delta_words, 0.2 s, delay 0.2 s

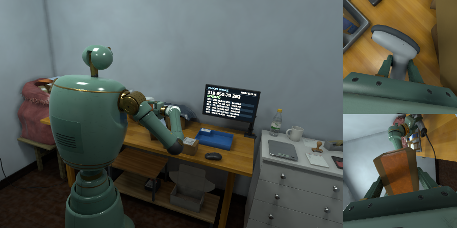R -134 519 1393, -87 8 48, 7 100 -3, 80. L -391 722 1717, -26 89 38, 96 18 22, 39. Base. Camera 786, 2 37 93, 100 -6 0

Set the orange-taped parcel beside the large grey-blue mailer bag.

R right 0 tipaway 0 close 16 L right 1 down 36 away 2 tipaway 0 close 10 B500500500
